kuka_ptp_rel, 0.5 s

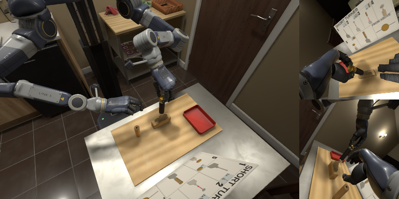R joints 46 76 -115 95 13 9 56, 488 9 973, 24 52 -82, 34 74 57, 43, tips 15 18 124, 24 76 125, 6 76 125, -10 40 66, -21 39 60. L joints 31 65 -69 102 32 -99 63, 532 125 1038, 0 -1 -100, -98 -21 0, 20, tips 15 -28 124, 24 -63 125, 6 -64 125, -10 -42 57, -22 -42 51. Torso joints 634. Base. Camera 858 -103 1521, -56 28 -78, 49 87 -4

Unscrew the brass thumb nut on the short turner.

R: PTP_REL {A1 0.03, A2 0.26, A3 0.06, A4 0.21, A5 0.08, A6 -0.08, A7 0.14}
R: GRIP(43.7)
L: PTP_REL {A1 -12.77, A2 18.39, A3 -14.81, A4 -17.31, A5 20.52, A6 -13.93, A7 52.43}
L: GRIP(5.0)
SET_torso({t1 -1.5})
